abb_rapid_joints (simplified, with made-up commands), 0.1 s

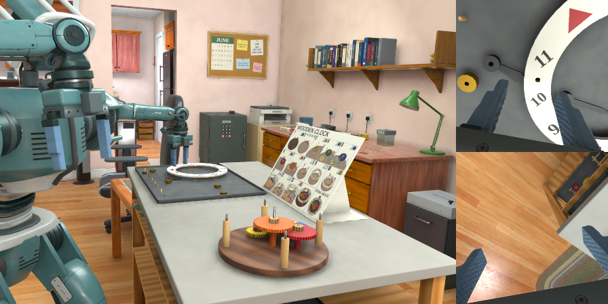R joints 140 51 -110 118 -60 91 -117, 363 -199 283, 13 0 -99, 0 100 0, 110. L joints 88 127 -92 79 -88 87 113, 63 724 77, 0 0 -100, 33 94 0, 54. Torso joints 322. Base. Camera 857 -760 424, -35 92 -17, 93 36 3
T_ROB_R: MoveAbsJ [140.4,51.1,-109.8,118.4,-59.9,91.0,-117.2], v10, fine, tool0;
T_ROB_R: g_MoveTo 110.0;
T_ROB_L: MoveAbsJ [87.8,127.2,-92.1,79.3,-88.0,86.6,112.7], v10, fine, tool0;
T_ROB_L: g_MoveTo 53.8;
Set_torso [322.2];
Set_base [0.0,0.0,0.0];

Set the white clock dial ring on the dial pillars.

T_ROB_R: MoveAbsJ [140.3,51.2,-109.9,118.3,-59.9,91.0,-117.4], v100, fine, tool0;
T_ROB_L: MoveAbsJ [87.8,127.2,-92.1,79.4,-88.0,86.7,112.9], v100, fine, tool0;
Set_base [-10.3,11.0,-0.1];
